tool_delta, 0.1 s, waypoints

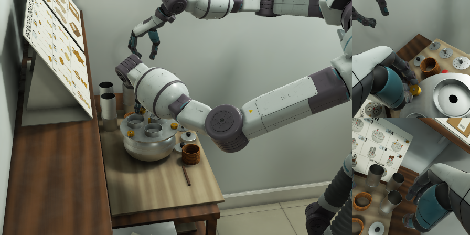R -120 899 1961, 1 100 0, -100 1 6, 32, tips 21 31 153, 34 84 155, 9 84 154. L -130 1024 1753, 0 100 1, 0 1 -100, 2, tips 10 -49 150, 34 -75 155, 9 -67 151. Base. Camera 1174, 0 52 85, 100 -1 0

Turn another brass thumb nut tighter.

R500500500t500500500i500500500m500500500 L500502501500500499501t499499499i501499499m501499500 B500500500
